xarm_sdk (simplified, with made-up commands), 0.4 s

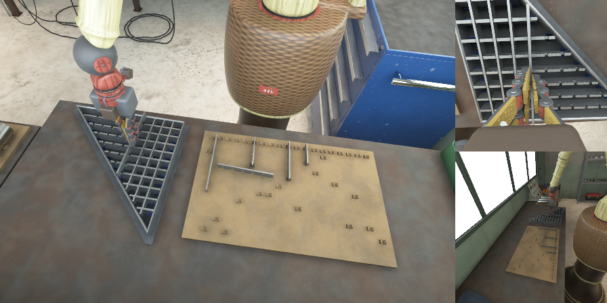R 461 -350 75, 0 0 -100, 10 -100 0, 3. Camera 856 15 714, -55 -11 -83, -26 97 4
arm.set_servo_cartesian([461.2, -349.5, 75.4, -179.8, 0.1, 5.6])
arm.set_gripper_position(21)

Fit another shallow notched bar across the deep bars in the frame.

arm.set_servo_cartesian([460.7, -349.3, 62.7, -179.8, 0.1, 5.6])
arm.set_gripper_position(0)
